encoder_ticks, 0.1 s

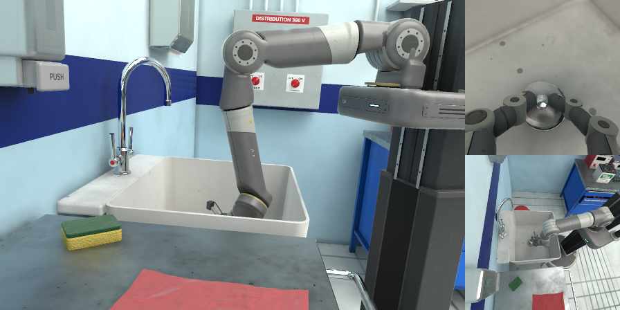R joints 10 90 -3 104 47 -56 121, 477 -222 74, 36 -51 -78, -82 -58 0, 14, tips 0 -20 175, 30 122 159, 0 17 177, -30 122 159. Torso joints 887. Camera 697 800 620, -27 -94 -21, -96 26 6
2164,3075,2012,3232,2580,1415,3429,14,0,-20,175,30,122,159,0,17,177,-30,122,159,887

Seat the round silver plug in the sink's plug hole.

2168,3106,2012,3201,2578,1416,3429,0,0,-7,170,30,122,159,0,-5,168,-30,122,159,887
